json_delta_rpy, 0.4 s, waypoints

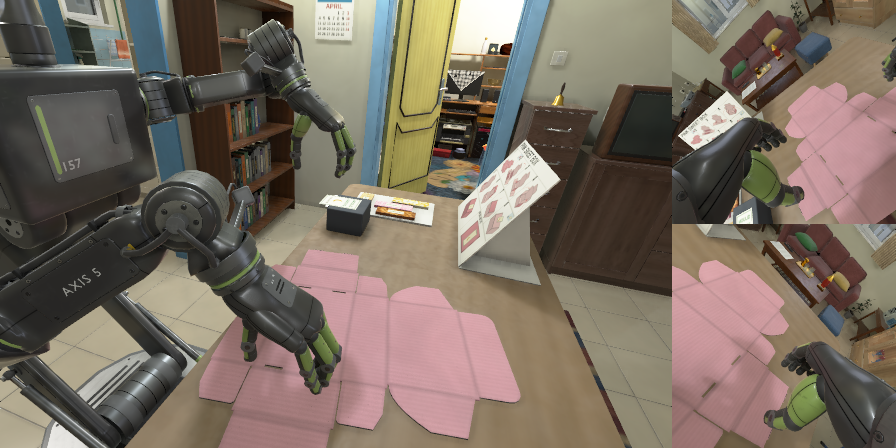R 577 -189 900, -10 -2 -99, 97 23 -11, 70, tips 15 4 124, 21 89 126, 4 90 125, -12 91 122, -27 90 109. L 501 120 1052, -3 0 -100, -100 -2 3, 70, tips 15 -4 124, 21 -89 126, 4 -90 125, -12 -90 122, -27 -90 109. Base. Camera 711 -452 1240, -25 86 -45, 95 31 5

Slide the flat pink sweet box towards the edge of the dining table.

{"right": {"position": {"x": 17.8, "y": -0.2, "z": -25.4}, "rotation": {"roll": 0.0, "pitch": -0.1, "yaw": 0.0}, "grip": 0.52, "thumb": {"thumb_x": 0.0, "thumb_y": 9.8, "thumb_z": 0.1}, "index": {"index_x": 0.0, "index_y": -10.7, "index_z": 0.0}, "middle": {"middle_x": 0.0, "middle_y": -12.0, "middle_z": 0.0}, "ring": {"ring_x": 0.0, "ring_y": -12.2, "ring_z": 0.0}, "little": {"little_x": -1.0, "little_y": -10.0, "little_z": 0.0}}, "left": {"position": {"x": 24.8, "y": 34.7, "z": -103.7}, "rotation": {"roll": -0.3, "pitch": 2.2, "yaw": 1.8}, "grip": 0.52, "thumb": {"thumb_x": 0.0, "thumb_y": -10.7, "thumb_z": 0.1}, "index": {"index_x": 0.0, "index_y": 10.7, "index_z": 0.0}, "middle": {"middle_x": 0.0, "middle_y": 12.0, "middle_z": 0.0}, "ring": {"ring_x": 0.0, "ring_y": 12.0, "ring_z": 0.0}, "little": {"little_x": -0.7, "little_y": 9.0, "little_z": 0.6}}, "base": {"forward": 0.1, "left": 0.0, "turn_left": 0.0}}
